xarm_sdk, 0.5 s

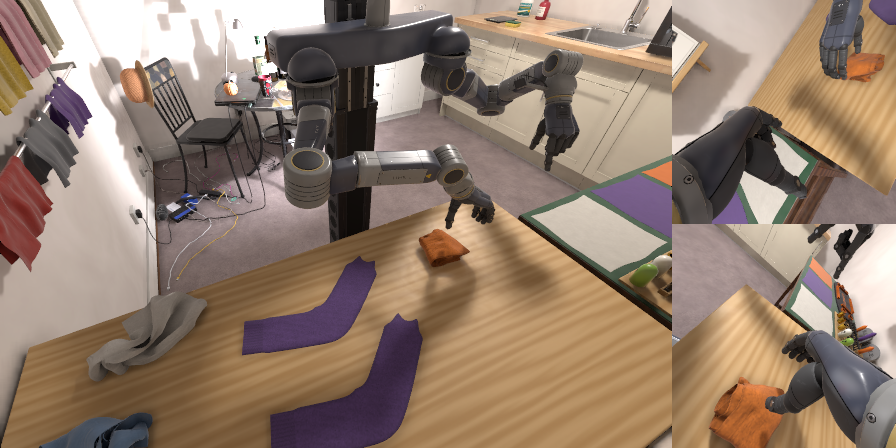R 411 66 881, 0 0 -100, 6 100 0, 74, tips 15 2 124, 21 92 125, 4 92 125, -13 92 122, -27 94 107. L 385 340 983, 0 0 -100, -85 52 0, 70, tips 15 12 123, 15 -103 125, 6 -43 74, -10 -40 66, -22 -39 60. Base. Camera 836 -507 1449, -67 31 -67, 44 90 -3
right.set_servo_cartesian([411.5, 66.1, 880.7, 180.0, 0.2, 176.8])
right.set_gripper_position(659)
right.move_thumb(14.5, 2.2, 124.2)
right.move_index(21.0, 91.7, 125.4)
right.move_middle(3.9, 91.6, 125.2)
right.move_ring(-12.9, 92.4, 121.9)
right.move_little(-27.4, 93.6, 107.3)
left.set_servo_cartesian([384.7, 340.4, 983.4, -179.8, 0.0, -121.5])
left.set_gripper_position(623)
left.move_thumb(14.6, 12.3, 122.9)
left.move_index(15.3, -102.7, 124.7)
left.move_middle(6.1, -43.3, 74.2)
left.move_ring(-10.1, -39.9, 65.9)
left.move_little(-21.6, -39.3, 59.7)
base.move(0.0, 0.0, 0.0)

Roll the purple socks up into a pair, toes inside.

right.set_servo_cartesian([411.3, 67.3, 880.2, 180.0, 0.2, 176.8])
right.set_gripper_position(661)
right.move_thumb(14.6, 2.1, 124.2)
right.move_index(21.0, 91.4, 125.4)
right.move_middle(3.9, 91.4, 125.3)
right.move_ring(-12.9, 91.9, 121.5)
right.move_little(-27.4, 93.7, 108.4)
left.set_servo_cartesian([384.6, 341.9, 983.0, -179.9, 0.0, -121.5])
left.set_gripper_position(622)
left.move_thumb(14.6, 12.4, 123.1)
left.move_index(15.1, -105.6, 123.8)
left.move_middle(6.1, -43.3, 74.1)
left.move_ring(-10.2, -40.0, 66.4)
left.move_little(-21.2, -39.2, 60.2)
base.move(1.0, -20.5, -0.1)
